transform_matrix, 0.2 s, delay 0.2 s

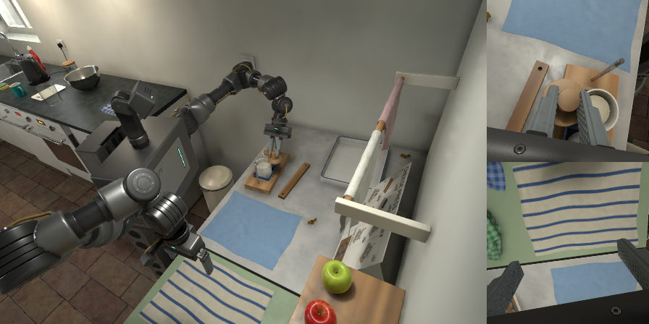R 360 -331 331, 0 0 -100, -98 18 0, 110. L 444 300 185, -10 -56 -82, -98 19 -1, 23. Base. Camera 710 -655 1026, -30 69 -66, 95 28 -14
right matrix: -0.183 -0.983 0.001 0.360 -0.983 0.183 0.002 -0.331 -0.002 -0.001 -1.000 0.331; gripper: 0.110
left matrix: -0.160 -0.982 -0.105 0.444 -0.804 0.191 -0.563 0.300 0.573 -0.006 -0.820 0.185; gripper: 0.023
base: 0.000 0.000 0.000

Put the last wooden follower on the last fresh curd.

right matrix: -0.183 -0.983 0.002 0.360 -0.983 0.183 0.001 -0.331 -0.001 -0.001 -1.000 0.332
left matrix: -0.159 -0.981 -0.113 0.392 -0.801 0.195 -0.567 0.309 0.578 0.001 -0.816 0.178; gripper: 0.018
